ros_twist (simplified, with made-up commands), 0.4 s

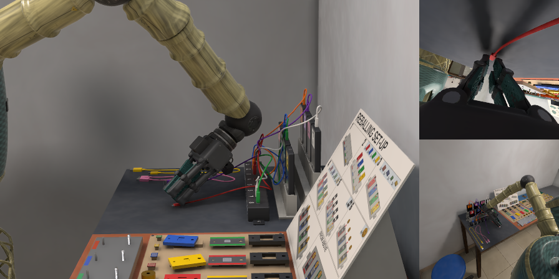R 572 -393 35, -73 -14 -66, 19 -98 -1, 12. Base. Camera 284 -1889 521, 23 94 -23, 97 -24 -3

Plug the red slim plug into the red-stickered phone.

twist: {linear: {x: 0.000, y: -0.004, z: -0.012}, angular: {x: 0.00, y: 0.00, z: 0.00}}
gripper: {position: 0.011}
cmd_vel: {linear: {x: 0.000, y: 0.000}, angular: {z: 0.000}}
